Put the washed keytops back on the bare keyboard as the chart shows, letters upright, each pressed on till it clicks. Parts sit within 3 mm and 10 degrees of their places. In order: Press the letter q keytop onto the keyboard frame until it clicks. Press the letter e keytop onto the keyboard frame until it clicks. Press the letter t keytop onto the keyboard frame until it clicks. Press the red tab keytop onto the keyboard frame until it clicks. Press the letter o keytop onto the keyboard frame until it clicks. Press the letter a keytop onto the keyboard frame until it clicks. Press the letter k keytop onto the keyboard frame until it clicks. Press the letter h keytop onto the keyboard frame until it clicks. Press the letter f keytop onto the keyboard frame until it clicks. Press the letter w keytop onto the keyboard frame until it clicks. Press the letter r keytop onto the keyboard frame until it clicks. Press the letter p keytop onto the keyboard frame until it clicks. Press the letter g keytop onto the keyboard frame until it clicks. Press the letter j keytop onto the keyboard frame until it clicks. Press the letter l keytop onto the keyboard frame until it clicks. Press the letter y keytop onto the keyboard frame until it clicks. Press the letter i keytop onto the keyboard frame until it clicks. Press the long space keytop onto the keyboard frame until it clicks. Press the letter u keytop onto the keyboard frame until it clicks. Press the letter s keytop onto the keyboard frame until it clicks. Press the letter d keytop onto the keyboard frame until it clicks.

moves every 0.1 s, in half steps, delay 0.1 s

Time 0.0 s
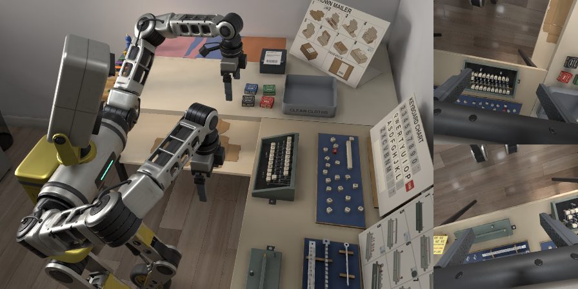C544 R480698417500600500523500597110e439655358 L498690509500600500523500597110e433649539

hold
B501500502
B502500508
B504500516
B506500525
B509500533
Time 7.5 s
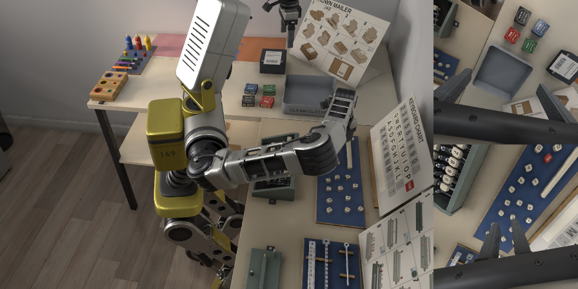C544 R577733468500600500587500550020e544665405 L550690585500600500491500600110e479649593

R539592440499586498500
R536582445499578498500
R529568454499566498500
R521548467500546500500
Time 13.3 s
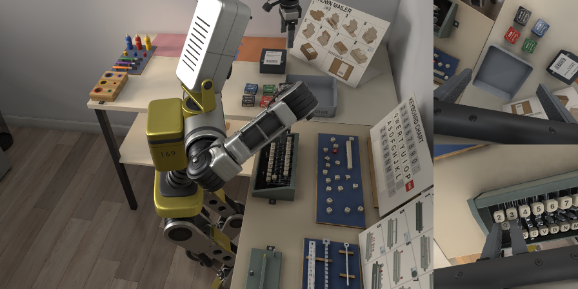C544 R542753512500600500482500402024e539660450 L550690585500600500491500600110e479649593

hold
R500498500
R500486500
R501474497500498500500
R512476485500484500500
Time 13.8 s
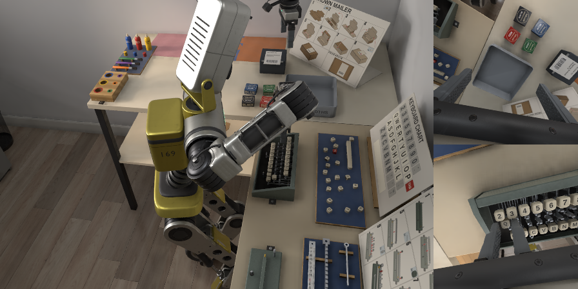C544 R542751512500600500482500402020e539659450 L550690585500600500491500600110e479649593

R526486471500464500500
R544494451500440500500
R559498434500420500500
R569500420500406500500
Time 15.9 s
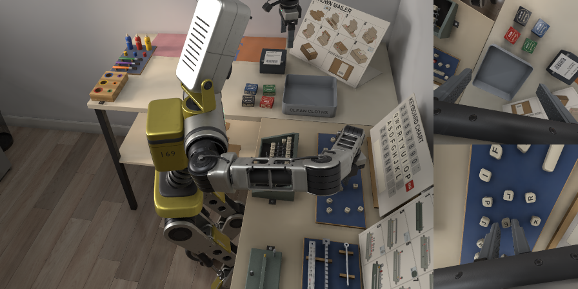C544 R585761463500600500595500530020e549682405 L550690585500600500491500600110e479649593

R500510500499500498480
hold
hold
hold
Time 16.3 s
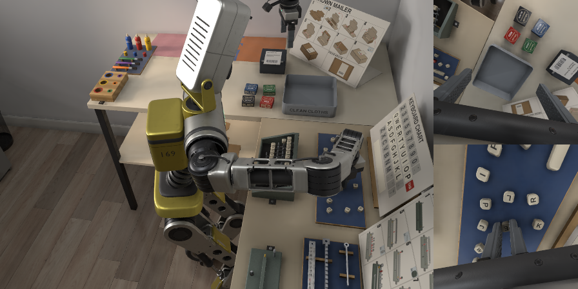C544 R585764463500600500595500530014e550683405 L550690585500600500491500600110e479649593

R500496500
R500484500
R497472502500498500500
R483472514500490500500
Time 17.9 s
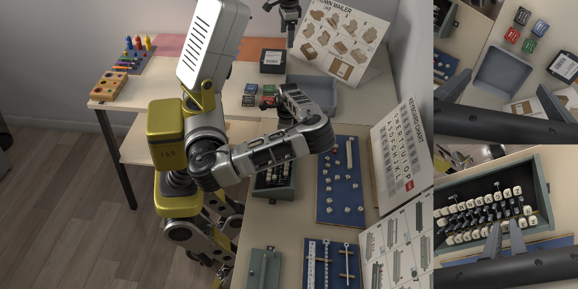C544 R540746502500600500521500598014e549672432 L550690585500600500491500600110e479649593

R496528505500498500500
R500522500
hold
R502500499502500499500
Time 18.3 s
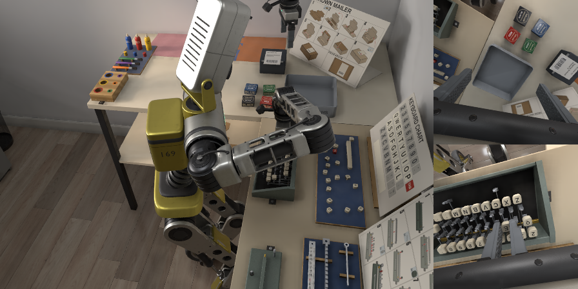C544 R539751503500600500519500598014e550675435 L550690585500600500491500600110e479649593

hold
hold
R502504499
R503508498
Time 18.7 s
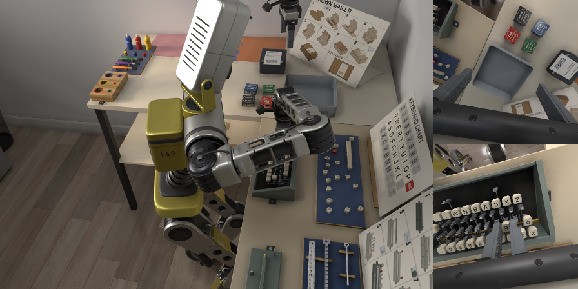C544 R539750503500600500519500598014e550675434 L550690585500600500491500600110e479649593

R503510498
R503512501
R500520500
R500522500
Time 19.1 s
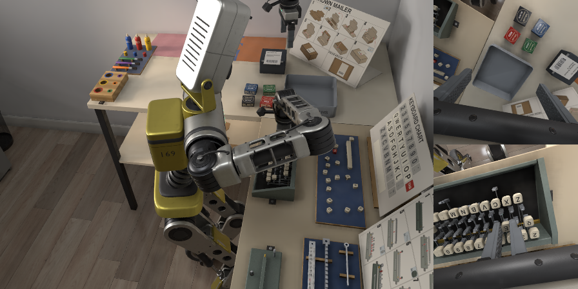C544 R540753502500600500519500598014e550676434 L550690585500600500491500600110e479649593

R500512500
R500498500e497492502
R500496500
hold
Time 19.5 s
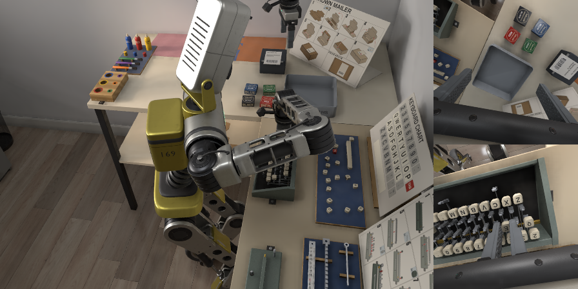C544 R540753502500600500519500598014e550676434 L550690585500600500491500600110e479649593

R500496500500500500500
hold
R500496500500500500510
R500496500500500500506
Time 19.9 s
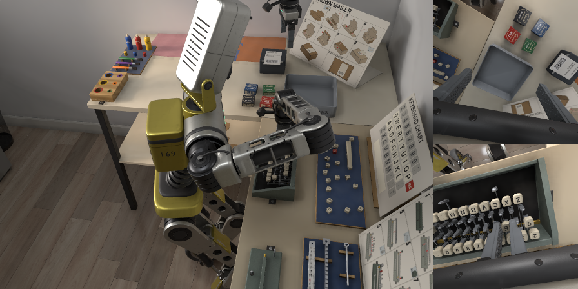C544 R540753503500600500518500598016e550675434 L550690585500600500491500600110e479649593

R499494498
R500486500
R503476501
R517476496500504500500
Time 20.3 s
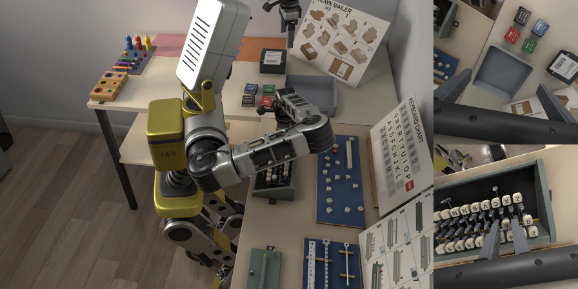C544 R540750503500600500518500598020e550674434 L550690585500600500491500600110e479649593

R537484490500508500500
R562494485500512500500
R583500481498516501500
R598504478498518501500
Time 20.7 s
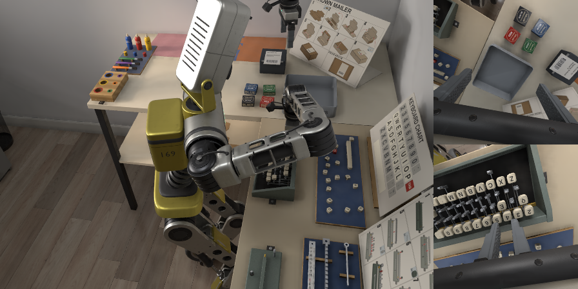C544 R550747500500600500525500597020e550674431 L550690585500600500491500600110e479649593

R607508477500520500500
R612532476502522499500
R610554477501522497500
R598558478499518498500
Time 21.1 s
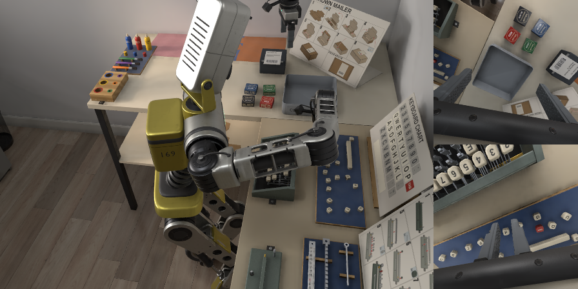C544 R572752495499600500540500592020e552679428 L550690585500600500491500600110e479649593

R582546482499514498500
R557528488500510500500
R534512494502508499500
R516504499
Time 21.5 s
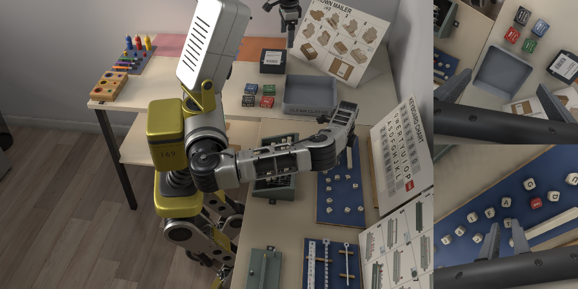C544 R588760492499600500549501587020e553688431 L550690585500600500491500600110e479649593

hold
hold
hold
hold
R500512500e500496507
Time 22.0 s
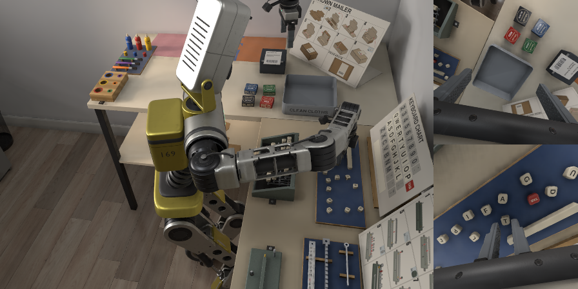C544 R589760492500600500549500587020e553689431 L550690585500600500491500600110e479649593

R500524500e501504509
R500520500e502508506
R500510500500500500480e501508502
hold
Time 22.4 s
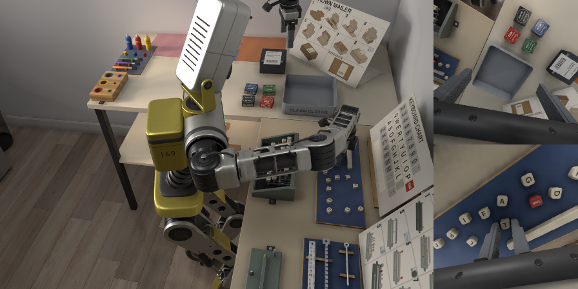C544 R589764492500600500549500587019e553690432 L550690585500600500491500600110e479649593

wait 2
R500498500
R500484500
R499472498500504500500
R490474499500518500500
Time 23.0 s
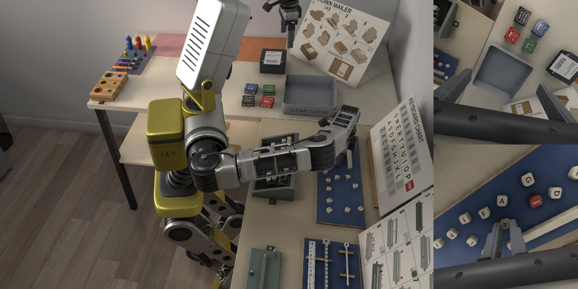C544 R589763492500600500549500587014e553689432 L550690585500600500491500600110e479649593

R478482500500536500500
R462482501500558500500
R451474502500578500500
R442464503500592500500
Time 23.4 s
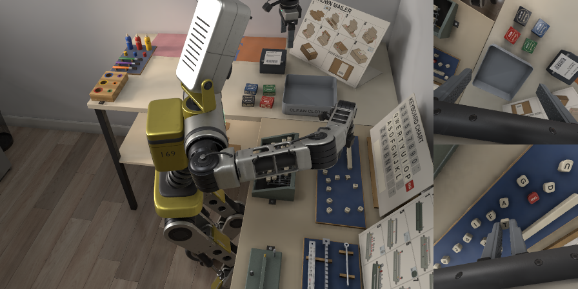C544 R585758492500600500570500572014e553685429 L550690585500600500491500600110e479649593

R436456502500602500500
R433456501501608502500e485442488
R432460502501608502500e482440495
R432472502499608503500e481446501
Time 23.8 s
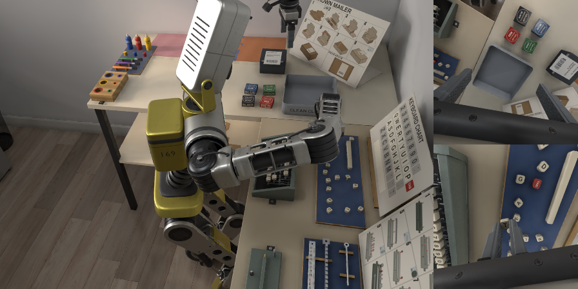C544 R572750492501600500600499508014e550674426 L550690585500600500491500600110e479649593

R432484502498608501500
R433494501500608500500
R435498503500606500500
R435500503501606502500e473452520
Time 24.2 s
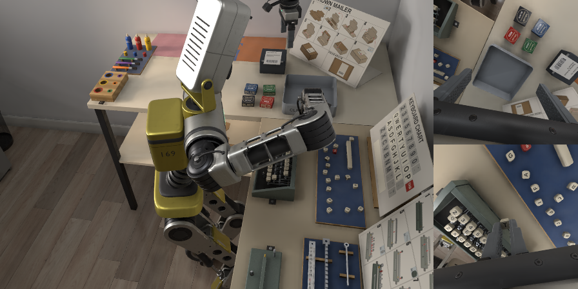C544 R557745493501600500576500435014e546663427 L550690585500600500491500600110e479649593

R435500503500606500500e468448524
R441500501500596500500e468456524
R450500500500580500500e471464522
R467504500501556502500e481476518
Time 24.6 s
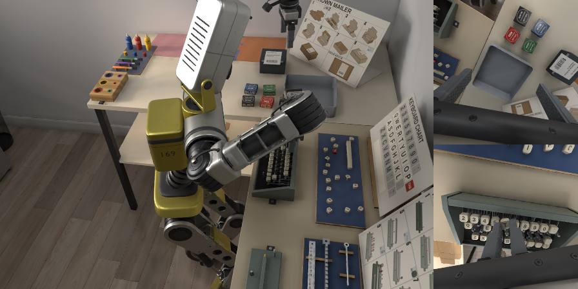C544 R544746493501600500511500401014e540653431 L550690585500600500491500600110e479649593

R479510502501534502500
R491522501498516501500
R497530499500506500500
R500522500
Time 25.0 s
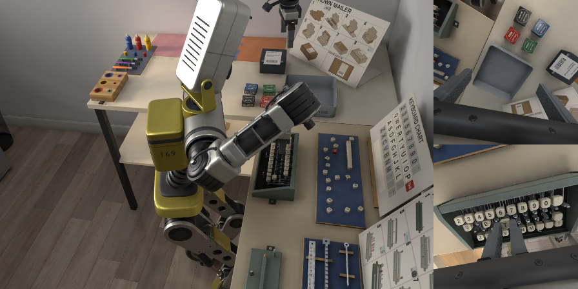C544 R538748493500600500482500402014e537650435 L550690585500600500491500600110e479649593

R500508500500500500500
R500500500
hold
hold
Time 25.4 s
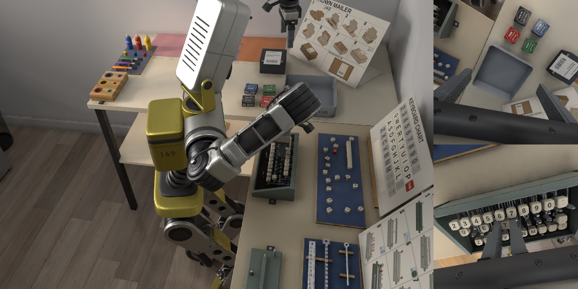C544 R538751493500600500481500402014e538651436 L550690585500600500491500600110e479649593

R498502501
R496506501
R497510499
R500512500
R500520500
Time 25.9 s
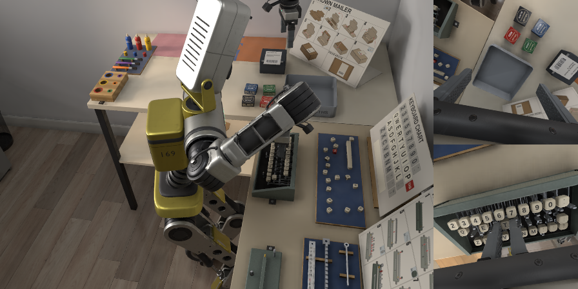C544 R538752493500600500481500402014e538651437 L550690585500600500491500600110e479649593

R500522500
R500512500
R500500500
R500496500
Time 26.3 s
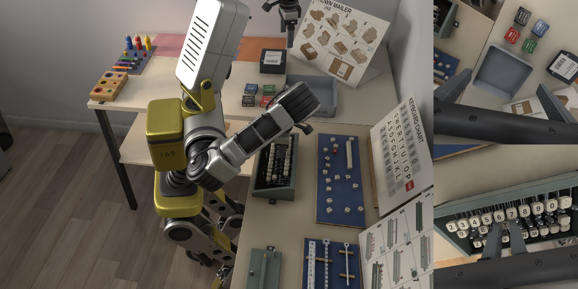C544 R538753493501600500481500402014e538652438 L549690585500600500491500600110e479649593

hold
hold
hold
R498496501500500500510
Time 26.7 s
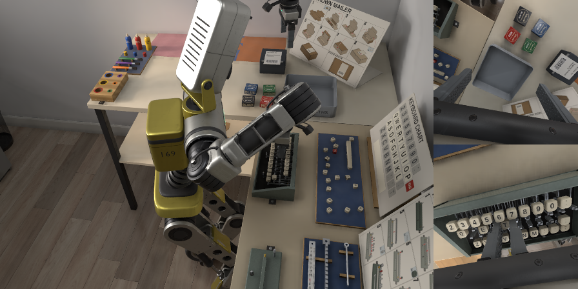C544 R538753493500600500481500402014e538652437 L550690585500600500491500600110e479649593

R500496500500500500506
hold
hold
R500498500
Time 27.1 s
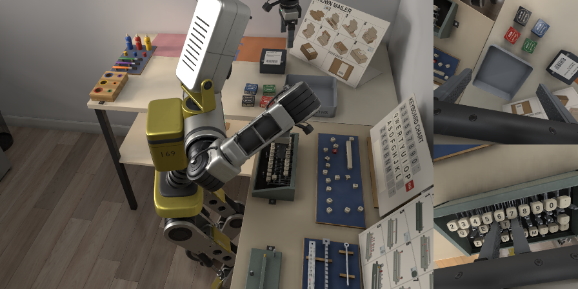C544 R538752493500600500481500402020e538651437 L550690585500600500491500600110e479649593

R498488501
R503476501
R518476505
R537484509500502500500
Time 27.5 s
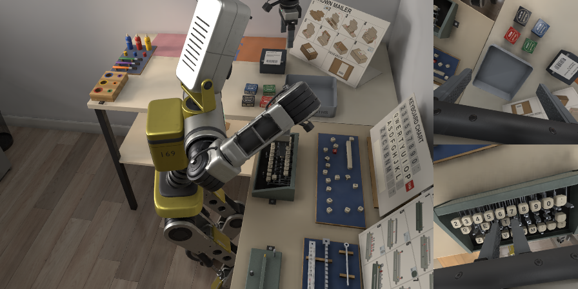C544 R539749493500600500482500402020e537651436 L550690585500600500491500600110e479649593

R563494518500506500500
R585498523500506500500
R601502526500506500500
R611506530500508500500
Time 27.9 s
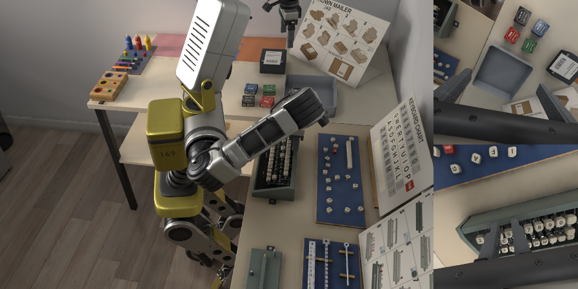C544 R553747497500600500478500402020e540655436 L550690585500600500491500600110e479649593

R615530532500508500500
R612554531500508500500
R601560529501506497500e524598544
R584550526501506497500e515596538
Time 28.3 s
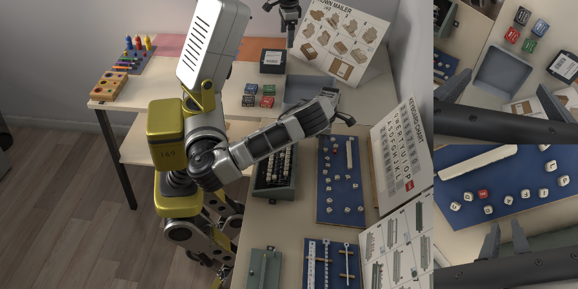C544 R577755504499600500472499404020e546670443 L550690585500600500491500600110e479649593

R560532518e507572532
R537514512e502544521
R516504506
R504502502
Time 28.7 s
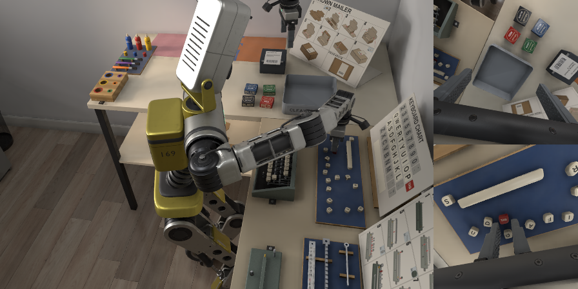C544 R588760507499600500470500404020e549685450 L550690585500600500491500600110e479649593

hold
hold
R502512499500502500500
R502524499
R500522500
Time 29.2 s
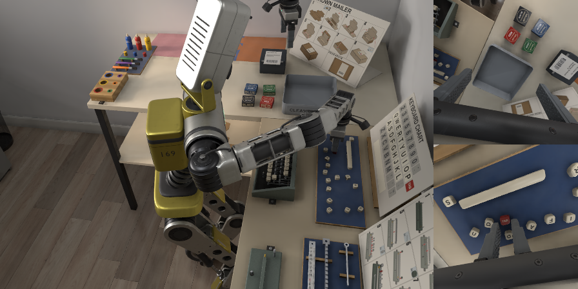C544 R588761507500600500470500405020e549687450 L550690585500600500491500600110e479649593

hold
R500502500
hold
hold
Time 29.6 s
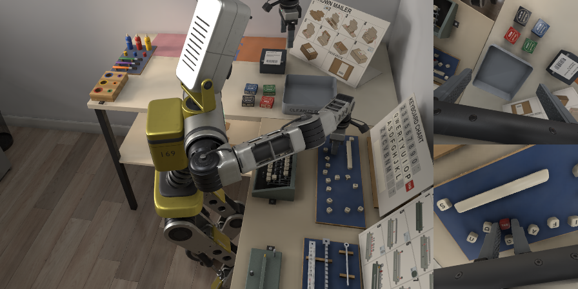C544 R588764507500600500470500405020e549688450 L550690585500600500491500600110e479649593

hold
R500500500500500500480
hold
hold
hold
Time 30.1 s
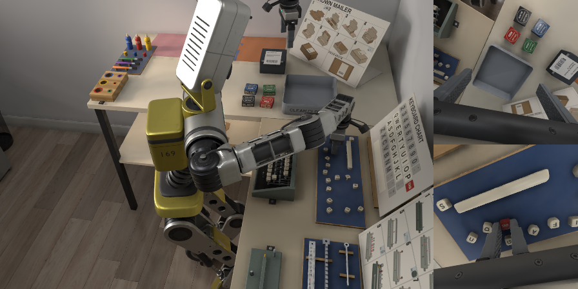C544 R589764507500600500470500405016e549688450 L550690585500600500491500600110e479649593

R498490501
R498476501
R493470493
R478476481500498500500
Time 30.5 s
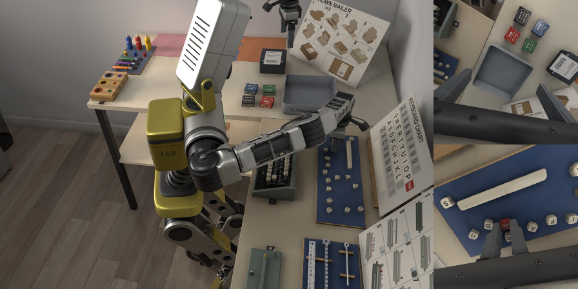C544 R588761507500600500470500405016e549687450 L550690585500600500491500600110e479649593

R456476467
R434464451500496500500
R416448435500494500500
R405440426499494503500
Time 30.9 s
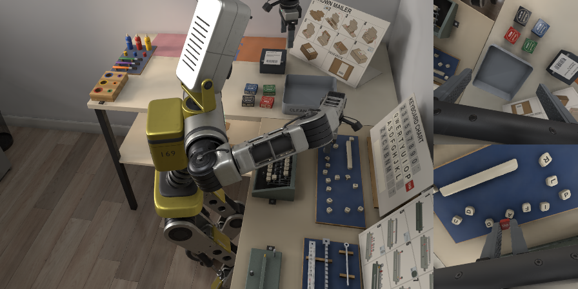C544 R577754499501600500472500404016e550676439 L550690585500600500491500600110e479649593

R399448423499494503500
R398470422499494503500e469438420
R398488422498494501500
R398496422498494501500
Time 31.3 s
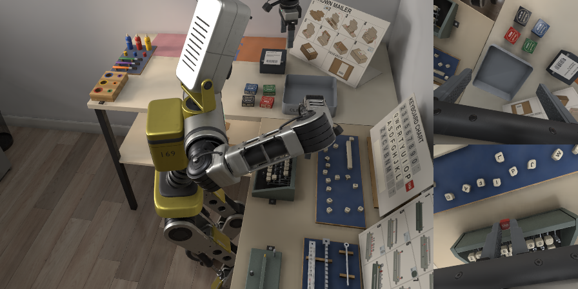C544 R556746482501600501476501403016e544660420 L550690585500600500491500600110e479649593

R404500427499494503500
R416502435499494503500
R436504451
R457508468498498501500
